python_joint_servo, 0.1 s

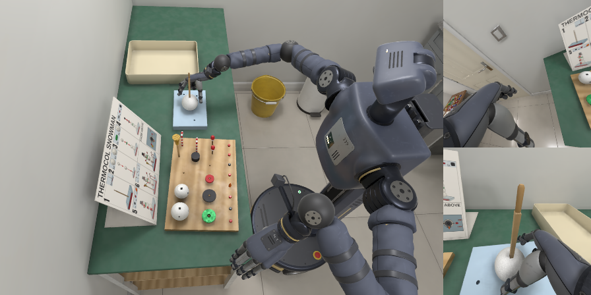R joints 25 70 -30 90 63 -41 54, 588 -457 91, 24 42 -88, 86 -51 0, 96, tips 15 -9 124, 24 102 126, 6 102 126, -10 40 66, -22 39 59. L joints 95 69 -64 124 72 -105 70, 462 315 349, 0 0 -100, -92 -38 0, 96, tips 15 12 123, 21 -106 124, 4 -106 125, -13 -107 122, -28 -104 102. Torso joints 691. Base. Camera 619 469 1090, -12 -53 -84, -99 11 7
right.servo_j([0.428, 1.216, -0.531, 1.566, 1.104, -0.712, 0.945])
right.gripper.move(0.096)
right.move_thumb(0.015, -0.009, 0.124)
right.move_index(0.024, 0.102, 0.126)
right.move_middle(0.006, 0.102, 0.126)
right.move_ring(-0.010, 0.040, 0.066)
right.move_little(-0.022, 0.039, 0.059)
left.servo_j([1.661, 1.196, -1.114, 2.170, 1.263, -1.830, 1.221])
left.gripper.move(0.096)
left.move_thumb(0.015, 0.012, 0.123)
left.move_index(0.021, -0.106, 0.124)
left.move_middle(0.004, -0.106, 0.125)
left.move_ring(-0.013, -0.107, 0.122)
left.move_little(-0.028, -0.104, 0.102)
torso.move(0.691)
base.move(0.000, 0.000, 0.000)

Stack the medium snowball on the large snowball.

right.servo_j([0.489, 1.257, -0.504, 1.574, 1.190, -0.792, 0.889])
right.gripper.move(0.095)
right.move_index(0.024, 0.103, 0.126)
left.servo_j([1.660, 1.196, -1.115, 2.169, 1.262, -1.829, 1.220])
